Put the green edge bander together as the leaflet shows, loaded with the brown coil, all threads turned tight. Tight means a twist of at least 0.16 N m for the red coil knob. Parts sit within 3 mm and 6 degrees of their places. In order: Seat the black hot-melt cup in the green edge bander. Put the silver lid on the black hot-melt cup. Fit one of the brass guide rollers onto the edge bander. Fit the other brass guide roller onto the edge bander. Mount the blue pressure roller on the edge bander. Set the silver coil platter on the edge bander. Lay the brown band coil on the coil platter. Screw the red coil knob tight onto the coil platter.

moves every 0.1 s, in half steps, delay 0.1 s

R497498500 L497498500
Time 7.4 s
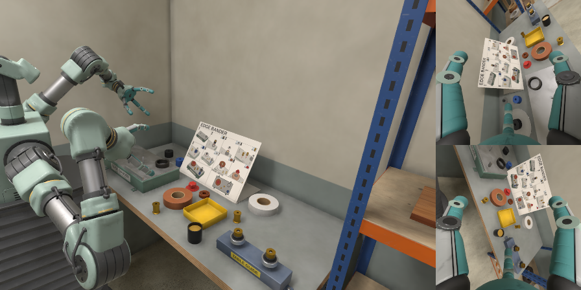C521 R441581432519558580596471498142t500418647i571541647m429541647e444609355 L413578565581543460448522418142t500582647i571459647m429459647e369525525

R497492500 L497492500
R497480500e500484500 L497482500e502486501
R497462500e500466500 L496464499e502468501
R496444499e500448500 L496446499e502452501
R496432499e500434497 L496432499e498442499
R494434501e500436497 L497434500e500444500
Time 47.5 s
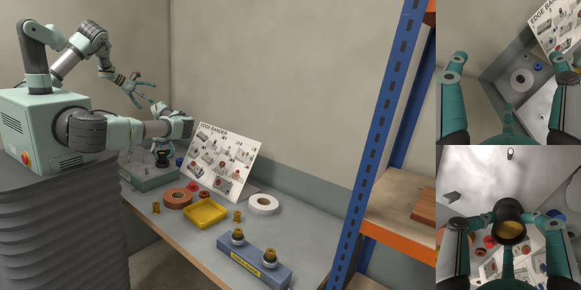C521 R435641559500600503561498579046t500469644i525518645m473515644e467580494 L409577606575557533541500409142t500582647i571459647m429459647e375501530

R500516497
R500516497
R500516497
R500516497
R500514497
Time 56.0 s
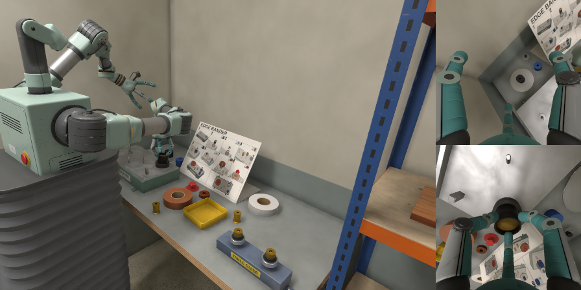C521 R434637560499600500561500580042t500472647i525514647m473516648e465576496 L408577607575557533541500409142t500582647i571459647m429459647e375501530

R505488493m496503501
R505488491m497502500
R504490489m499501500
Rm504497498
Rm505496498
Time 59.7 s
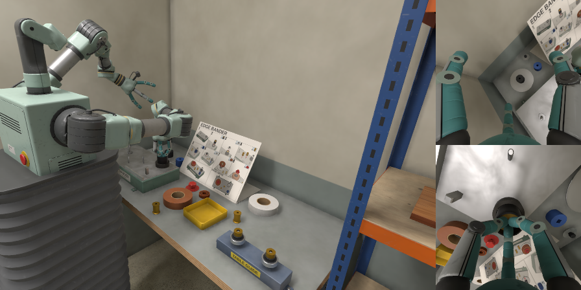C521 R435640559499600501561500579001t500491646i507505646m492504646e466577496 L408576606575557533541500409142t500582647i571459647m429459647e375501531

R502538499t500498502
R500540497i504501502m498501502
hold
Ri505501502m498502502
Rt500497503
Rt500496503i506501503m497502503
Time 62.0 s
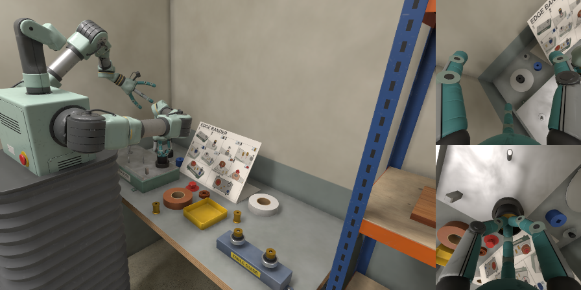C521 R435639560499600501561500579003t500490647i508503647m492504647e465578496 L409577606575557533541500409142t500582647i571459647m429459647e375502531

R499486496t500492504m493506504
R498480494i510504503m493505503
R498480494t500496501i508504503
R498484494t500499500i505503502m496502501
Rt500501499i501502500m499501499
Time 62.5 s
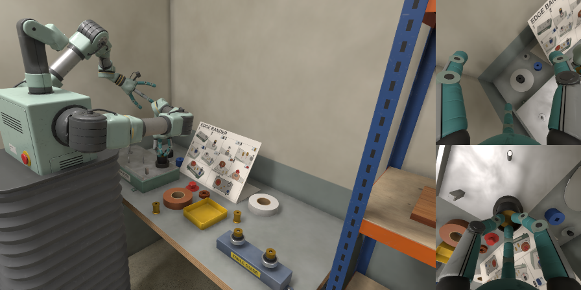C521 R435637559499600500561500579018t500483650i517507650m486509650e466576496 L408576606575557533541500409142t500582647i571459647m429459647e375501530

Rt500504498i496500499m503498498
Rt500505497i493498497m505496497
Rt500505497i493498497m505496497
hold
Rm502499499
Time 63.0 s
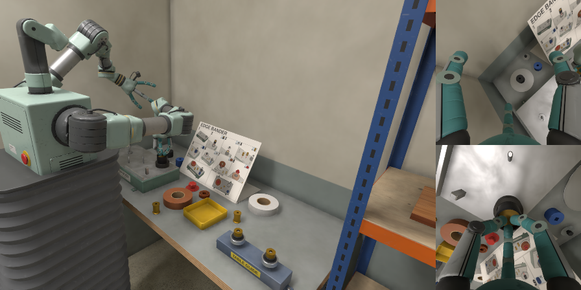C521 R435636559499600500561500579005t500490646i510505647m491505646e466575496 L409576607575557533541500409142t500582647i571459647m429459647e375501530

Rt500495500i503502500m496503500
Rt500486500i511507500m488507500
Rt500479500i518511500m482511500
Rt500475500i523513500m477513500
Rt500481500i518510500m482510500
hold
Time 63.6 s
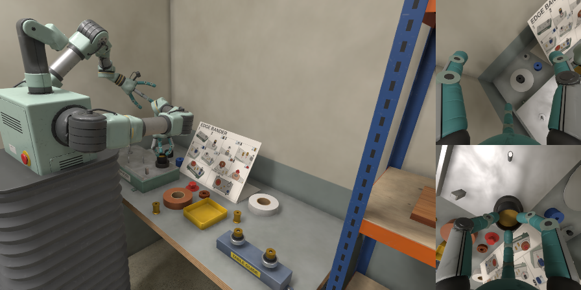C521 R435636559499600500561500579051t500465647i529517647m471517647e466575496 L409576606575557533541500409142t500582647i571459647m429459647e375501530

Rm495503500
hold
hold
R499496498499500498500
R497496500
R497498500
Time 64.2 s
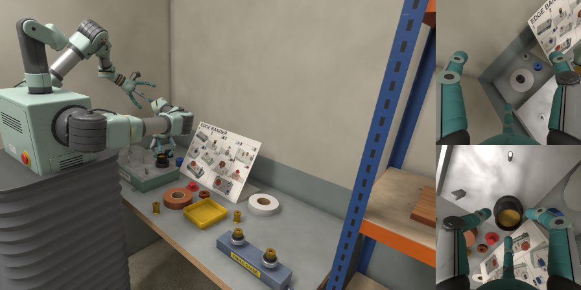C521 R435636559500600500561500579067t500458647i536521647m464521647e466575496 L409576606575557533541500409142t500582647i571459647m429459647e375501530

R499500498
R500506497
R499514496
R499522496
R500526497
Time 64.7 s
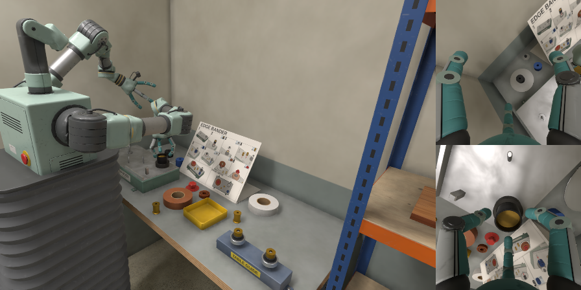C521 R435638560500600500561500579067t500458647i536521647m464521647e465576496 L408576606575557533541500409142t500582647i571459647m429459647e375501530

R499524498
R500520497
hold
hold
hold
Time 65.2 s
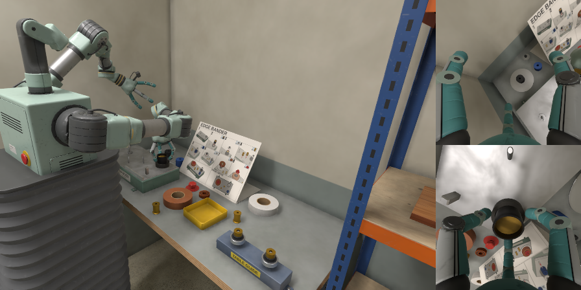C521 R435642560500600500561500579067t500458647i536521647m464521647e465579496 L408577607575557533541500409142t500582647i571459647m429459647e375501530

Rt500501500i499499500m501500500
Rt500509500i492495500m508495500
Rt500502500i497498500m503498500
Rt500507499i491495498m509495498
Rt500505500i495497500m504498500
Rt500505500m504498500
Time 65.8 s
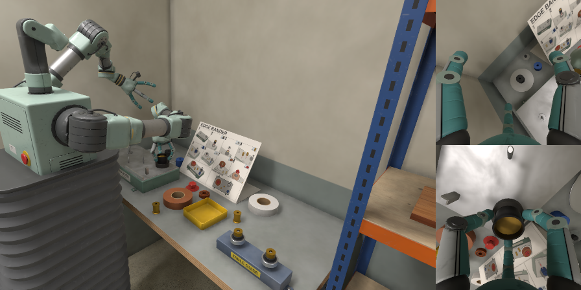C521 R435642560500600500561500579053t500465646i529517646m470517646e465579496 L409576607575557533541500409142t500582647i571459647m429459647e375501530

Rt500501501i501501501m498501501
Rt500504499i494497498m506497498
Rt500509497i487493495m513493496
Rt500513495i482490492m518490493
Ri483491493
Rm516491494
R497496497
R497494497
Ri484491494
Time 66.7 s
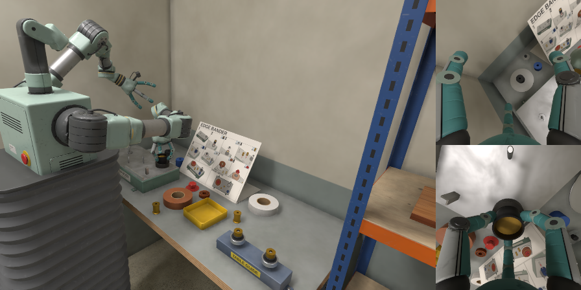C521 R435642560500600500561500579048t500468646i528516646m472516646e465579496 L409577606575557533541500409142t500582647i571459647m429459647e375501530

R500492497
hold
hold
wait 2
R499488498t500515495i479488491m521489491
R499478498t500528487i465480478m536481479
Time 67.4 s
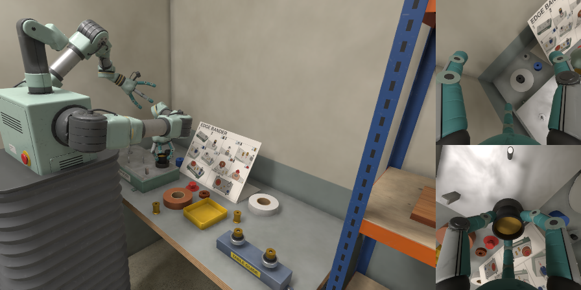C521 R435642560500600500561500579048t500468646i528516646m472516646e465578496 L409576607575557533541500409142t500582647i571459647m429459647e375501530

R497460497t500538478i455474464m545475464
R499448496i454475463m546475464e501474504
R499434496e503468503
R500424497
R499426496t500536480
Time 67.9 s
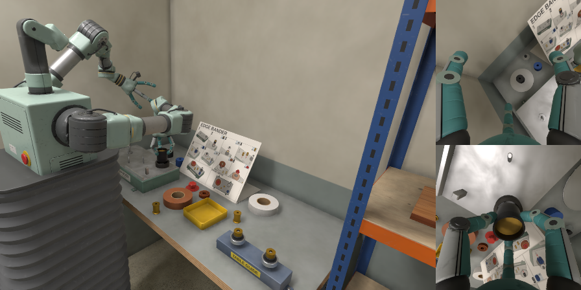C521 R435632560500600500561500579046t500470645i527516646m473516645e466573496 L408577606575557533541500409142t500582647i571459647m429459647e375501530

R500434497
R499450496
R500464497
R500484497
R500506497
